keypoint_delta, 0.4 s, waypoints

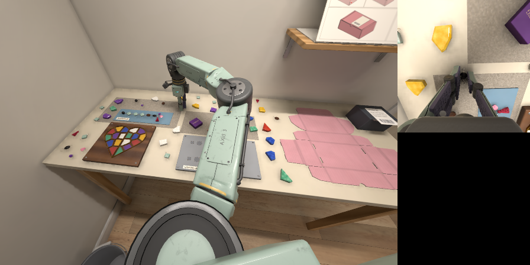R -96 490 629, 0 100 0, -16 0 -99, 15. Base. Head -11 49. Camera 1291, 0 75 66, 100 0 0

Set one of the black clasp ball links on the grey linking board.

R500493500499501495501501504
